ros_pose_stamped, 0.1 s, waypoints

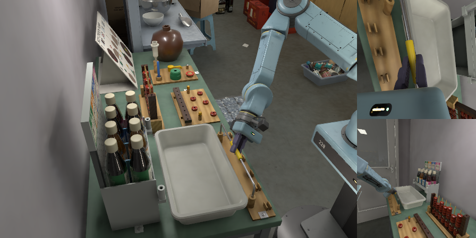R 490 -59 103, 56 59 -58, 72 0 69, 13. Base. Camera 781 545 726, -15 -78 -61, -98 20 -2
pose: {position: {x: 0.4903, y: -0.0588, z: 0.1032}, orientation: {x: 0.541, y: 0.706, z: 0.455, w: 0.045}}
gripper: {position: 0.0131}
base: {forward: 0.0000, left: 0.0000, turn_left: 0.000}

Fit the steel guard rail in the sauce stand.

pose: {position: {x: 0.4903, y: -0.0588, z: 0.1062}, orientation: {x: 0.544, y: 0.704, z: 0.454, w: 0.047}}
gripper: {position: 0.0073}
base: {forward: 0.0001, left: 0.0000, turn_left: 0.000}
